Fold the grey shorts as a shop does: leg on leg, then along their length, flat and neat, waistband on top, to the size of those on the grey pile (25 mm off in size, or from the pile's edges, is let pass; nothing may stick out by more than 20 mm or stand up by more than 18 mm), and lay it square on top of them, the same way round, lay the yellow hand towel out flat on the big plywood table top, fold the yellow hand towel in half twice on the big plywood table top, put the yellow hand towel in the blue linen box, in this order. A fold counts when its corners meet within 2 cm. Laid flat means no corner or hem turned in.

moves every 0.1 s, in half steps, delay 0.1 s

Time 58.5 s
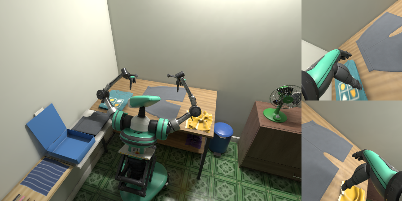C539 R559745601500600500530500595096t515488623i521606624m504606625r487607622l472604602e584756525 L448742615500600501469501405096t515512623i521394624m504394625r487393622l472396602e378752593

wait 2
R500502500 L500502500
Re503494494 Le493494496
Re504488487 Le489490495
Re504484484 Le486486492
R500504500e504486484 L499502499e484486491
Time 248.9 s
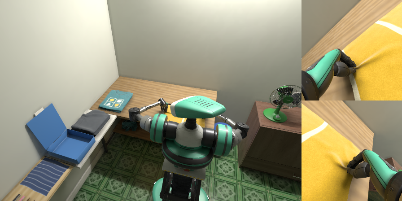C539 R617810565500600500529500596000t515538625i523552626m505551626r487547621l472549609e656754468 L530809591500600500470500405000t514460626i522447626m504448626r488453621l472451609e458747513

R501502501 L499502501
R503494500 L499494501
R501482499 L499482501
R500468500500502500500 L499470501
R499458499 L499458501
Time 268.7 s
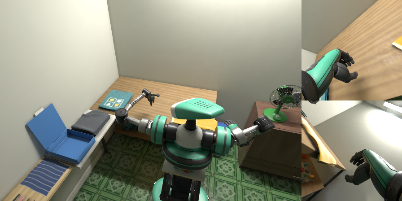C539 R663803523502553585466421551046t515516624i521577626m504577625r488578622l472580609e674718445 L495777585500600500470500405028t515475624i521432625m504432625r488431622l472429609e436733494

R508482494490520499500
R508486488489520500500
R507486490487520499500
R506486494487518499500
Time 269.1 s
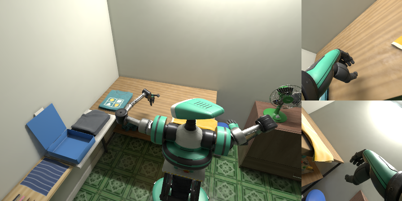C539 R665800521515560579474426562046t515516624i521577626m504577625r488578622l472580609e673711440 L495776585500600501470501405028t515475624i521432625m504432625r488431622l472429609e436733493

R506486497487518502500e487466499
R507488498487520502500e489470495
R508486500487520502500e494476478
R508486500487518502500e495480473
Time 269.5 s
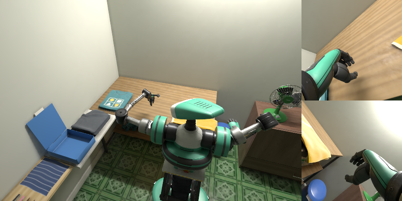C539 R667798520525567570484432571046t515516624i521577626m504577625r488578622l472580609e671705438 L495777585500600500470500405028t515475624i521432625m504432625r488431622l472429609e436734494

R509486503486518503500
R509488505485518505500
R509488511485516505500e491478489
R509488514483514506500e495486482
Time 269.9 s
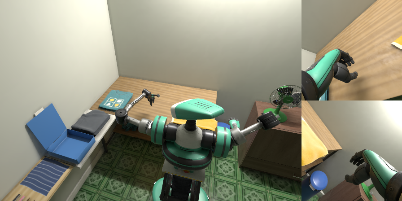C539 R669796521530575559495440580046t515516624i521577626m504577625r488578622l472580609e669700435 L495777585500600500470500405028t515475624i521432625m504432625r488431622l472429609e436734493

R509490520482510505500e495488485
R506492522480506506500e491484497
R502494527480504509500e488480510
R498494528480500509500e488480513
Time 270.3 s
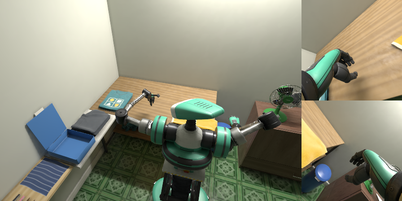C539 R670794526529584546503451587046t515516624i521577626m504577625r488578622l472580609e668697434 L495776585500600501470501405028t515475624i521432625m504432625r488431622l472429609e436733493

R492496526479496508500e489484512
R488490524479494505500e487484507
R486488520480492503500e487484507
R486488515482488505500e486484506
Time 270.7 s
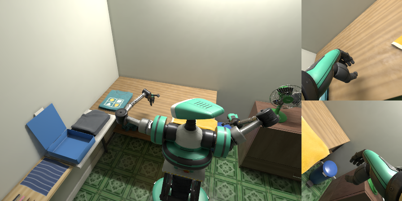C539 R668793530524591533501466594046t515516624i521577626m504577625r488578622l472580609e665694437 L495777585500600500470500405028t515475624i521432625m504432625r488431622l472429609e436733494

R489486512482486505500e489484503
R489488506485484505500e493490499
R490486505489482506500
R493490499489482506500
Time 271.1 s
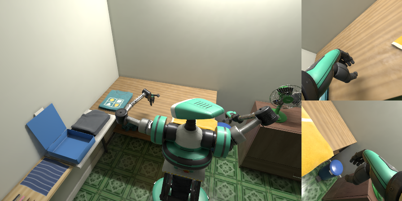C539 R665791532517595525490476597046t515516624i521577626m504577625r488578622l472580609e663691437 L495777585500600500470500405028t515475624i521432625m504432625r488431622l472429609e436733493

R494490497490482507500
R494490494493480507500
R495490490495478509500
R498490487496480510500
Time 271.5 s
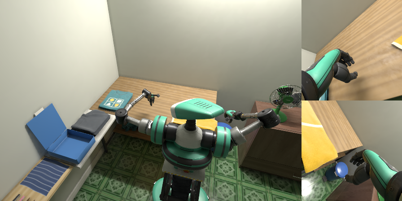C539 R663789531510597521479481596046t515516624i521577626m504577625r488578622l472580609e665693433 L495777585500600500470500405028t515475624i521432625m504432625r488431622l472429609e436733493

R498490487499480510500
R498492484500480508500
R498492484503480508500
R501494482505480510500
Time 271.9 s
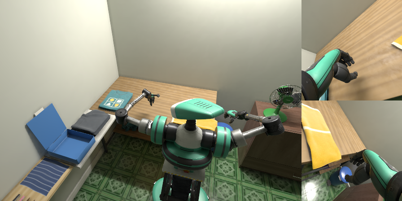C539 R662787527499598522464479591046t515516624i521577626m504577625r488578622l472580609e671703423 L495777585500600500470500405028t515475624i521432625m504432625r488431622l472429609e436733493

R499494480505480510500
R499496477505480510500
R501494479506480508500
R502496477507480510500
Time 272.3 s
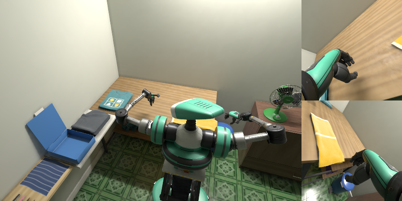C539 R662786523489596525453473584046t515516624i521577626m504577625r488578622l472580609e675713416 L495777585500600500470500405028t515475624i521432625m504432625r488431622l472429609e436733493

R502496474509482511500
R501496473510482510500
R501496476509484508500
R501498479507486507500
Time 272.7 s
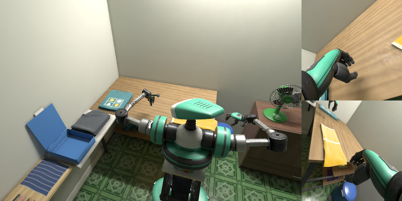C539 R662785518479593530444463575046t515516624i521577626m504577625r488578622l472580609e676722410 L495777585500600500470500405028t515475624i521432625m504432625r488431622l472429609e436733493

R500498483507488507500
R501498487506492506500
R500500492502494504500
R500500494
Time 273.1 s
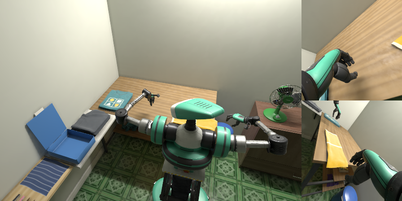C539 R662785515473591532441458569046t515516624i521577626m504577625r488578622l472580609e676724408 L495777585500600500470500405028t515475624i521432625m504432625r488431622l472429609e436733493

hold
hold
hold
R500504500504500501500
R500510500506502503500
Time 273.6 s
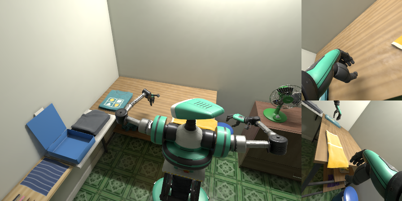C539 R662785515472591532441458569046t515516624i521577626m504577625r488578622l472580609e676724408 L495777585500600500470500405028t515475624i521432625m504432625r488431622l472429609e436733493

R501516501507502507500
R500518503510502510500
R497526503514502511500
R496532504519502512500
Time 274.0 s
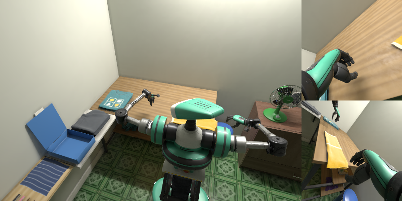C539 R661788516468587538444450566046t515516624i521577626m504577625r488578622l472580609e677729408 L495777585500600500470500405028t515475624i521432625m504432625r488431622l472429609e436733493

R494534506517504514500
R494534506517504514500
R490534507517502514500
R489536509519502515500
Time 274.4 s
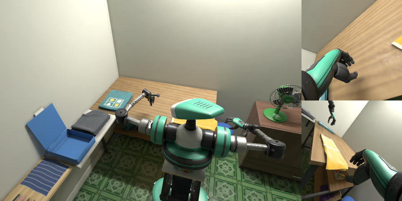C539 R660795517461577550452436560046t515516624i521577626m504577625r488578622l472580609e677738409 L495777585500600500470500405028t515475624i521432625m504432625r488431622l472429609e436733493

R487538507519502515500
R487538507517502514500
R488536510519504512500
R486536512519504512500
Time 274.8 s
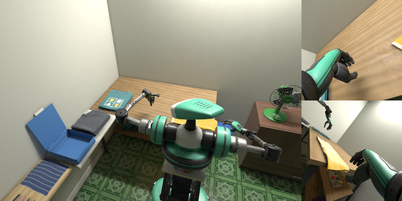C539 R657802520454565560460424552046t515516624i521577626m504577625r488578622l472580609e676750410 L495777585500600500470500405028t515475624i521432625m504432625r488431622l472429609e436733493

R482538513519502515500
R481538515517500514500
R481534515516500512500
R482528513513500510500
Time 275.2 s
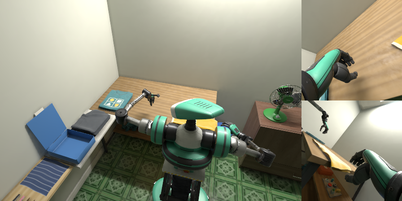C539 R653810523449551569469414541046t515516624i521577626m504577625r488578622l472580609e672765414 L495777585500600501470500405028t515475624i521432625m504432625r488431622l472429609e436733493

R485522510510500507500
R489516506507500504500
hold
hold
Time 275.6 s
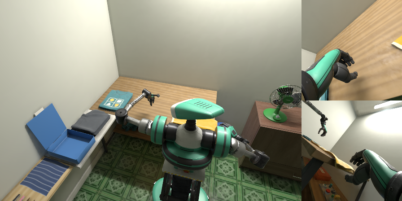C539 R650814525446544572473410535046t515516624i521577626m504577625r488578622l472580609e669771416 L495777585500600500470500405028t515475624i521432625m504432625r488431622l472429609e436733493

hold
hold
R499500501
R497500503
R494500506
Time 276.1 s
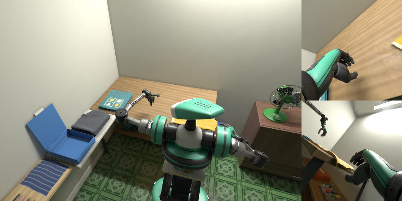C539 R650814525446544572473410535046t515516624i521577626m504577625r488578622l472580609e669771416 L495777585500600500470500405028t515475624i521432625m504432625r488431622l472429609e436733493

R495500509
R493500510
R495498509
R495498509
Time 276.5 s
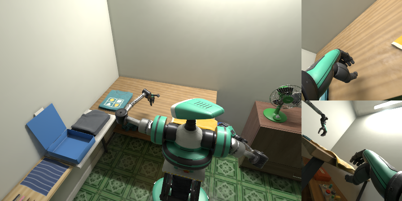C539 R649814527446544572473410535046t515516624i521577626m504577625r488578622l472580609e668772417 L495777585500600500470500405028t515475624i521432625m504432625r488431622l472429609e436733493

R492498509
R492498509
R492500509
R493500510
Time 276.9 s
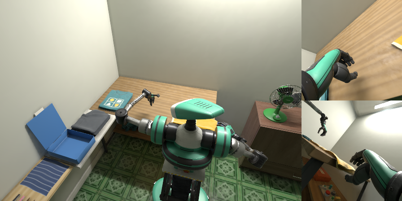C539 R647814529446544572473410535046t515516624i521577626m504577625r488578622l472580609e668773418 L495777585500600501470500405028t515475624i521432625m504432625r488431622l472429609e436733493

R495500509
R495500509
R493500507501498501500
R492498509
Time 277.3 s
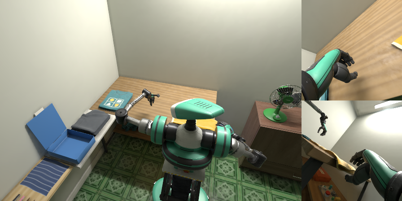C539 R645814531446544572473410535046t515516624i521577626m504577625r488578622l472580609e667774420 L495777585500600501470500405028t515475624i521432625m504432625r488431622l472429609e436733493

R492498509
R493500510
R493500510
R493498510
